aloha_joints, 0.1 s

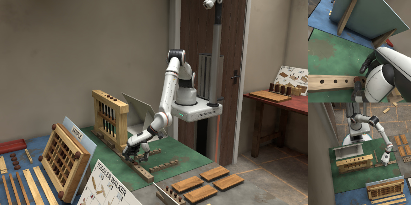R joints -39 51 92 125 -49 -43, 659 302 808, 8 -4 -100, 86 -50 9, 15, tips 24 41 155, 24 92 156, 9 61 105, -14 57 94, -30 56 85. Torso joints 577. Base. Camera 1351 1583 1595, -52 -81 -29, -84 54 0
[-0.672, 0.884, 1.609, 2.175, -0.856, -0.759, 0.11, 0.024, 0.041, 0.155, 0.024, 0.092, 0.156, 0.009, 0.061, 0.105, -0.014, 0.057, 0.094, -0.030, 0.056, 0.085, 0.577, 0.000, 0.000, 0.000]

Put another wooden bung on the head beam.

[-0.670, 0.900, 1.606, 2.159, -0.849, -0.743, 0.11, 0.024, 0.041, 0.155, 0.025, 0.092, 0.156, 0.009, 0.061, 0.105, -0.014, 0.057, 0.093, -0.030, 0.056, 0.085, 0.577, 0.000, 0.000, 0.000]
